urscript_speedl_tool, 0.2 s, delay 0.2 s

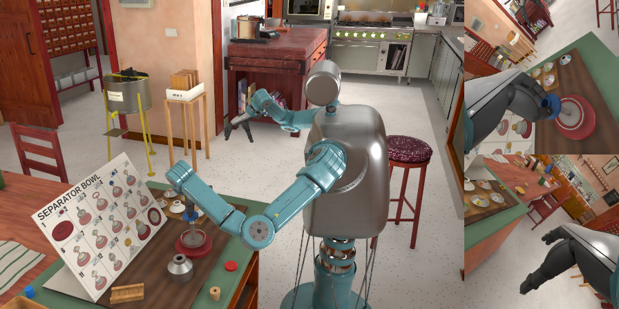R 23 687 1583, 0 100 0, -96 0 29, 96, tips 15 -12 123, 21 106 124, 4 106 125. L -153 728 1071, -1 100 -1, 6 0 -100, 22, tips 15 -28 124, 21 -65 125, 4 -66 125. Base. Camera 1697, -1 44 90, 100 1 0

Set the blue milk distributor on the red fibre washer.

speedl(in_tool([0.000, 0.000, 0.000, 0.00, 0.00, 0.00]), a=5) # right
rq_move(0) # right
set_thumb([0.000, 0.000, 0.000]) # right
set_index([0.000, 0.000, 0.000]) # right
set_middle([0.000, 0.000, 0.000]) # right
speedl(in_tool([0.000, 0.000, 0.000, 0.00, 0.00, 0.00]), a=5) # left
rq_move(234) # left
set_thumb([0.000, 0.000, 0.000]) # left
set_index([0.000, 0.000, 0.000]) # left
set_middle([0.000, 0.000, 0.000]) # left
set_base([0.000, 0.000, 0.00])
